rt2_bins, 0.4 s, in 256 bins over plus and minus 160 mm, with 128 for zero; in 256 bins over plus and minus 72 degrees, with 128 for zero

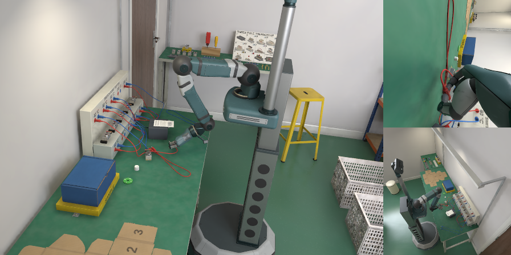R 408 120 832, 72 -28 -63, 37 93 0, 3, tips 18 31 106, 19 53 108, 7 44 66. Base. Camera 31 1718 1824, 15 -87 -47, -97 -21 8

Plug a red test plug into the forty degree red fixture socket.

0 131 134 157 115 149 131 255 129 139 123 130 120 121 128 129 127 128 128 128
